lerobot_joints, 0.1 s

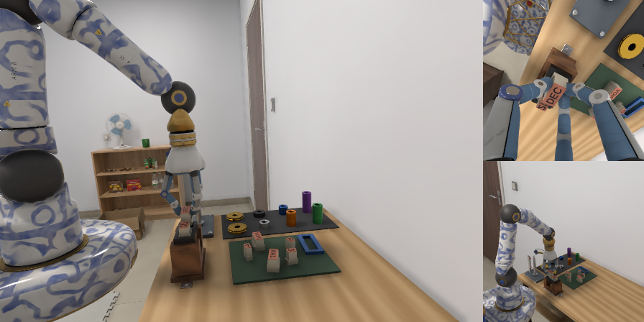R joints 57 5 60 130 -5 47 9, 375 7 131, 1 1 -100, 100 -4 1, 14, tips 0 -26 148, 6 6 147, -8 6 147. Torso joints 481. Base. Camera 413 -584 340, 15 97 -18, 99 -16 -6
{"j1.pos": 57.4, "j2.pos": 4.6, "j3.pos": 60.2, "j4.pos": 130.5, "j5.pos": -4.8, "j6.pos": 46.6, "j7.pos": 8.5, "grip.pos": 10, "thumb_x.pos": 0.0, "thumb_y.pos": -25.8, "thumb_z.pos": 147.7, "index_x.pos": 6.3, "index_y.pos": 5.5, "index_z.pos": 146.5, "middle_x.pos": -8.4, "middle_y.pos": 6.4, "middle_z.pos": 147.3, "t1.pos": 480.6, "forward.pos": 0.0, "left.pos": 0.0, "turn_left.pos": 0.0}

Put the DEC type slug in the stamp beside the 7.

{"j1.pos": 57.5, "j2.pos": 4.2, "j3.pos": 60.1, "j4.pos": 130.9, "j5.pos": -4.8, "j6.pos": 46.0, "j7.pos": 8.4, "grip.pos": 0, "thumb_x.pos": 0.0, "thumb_y.pos": -17.7, "thumb_z.pos": 144.7, "index_x.pos": 2.5, "index_y.pos": -2.2, "index_z.pos": 142.8, "middle_x.pos": -5.9, "middle_y.pos": 3.9, "middle_z.pos": 145.9, "t1.pos": 480.6, "forward.pos": -0.1, "left.pos": 0.0, "turn_left.pos": 0.0}
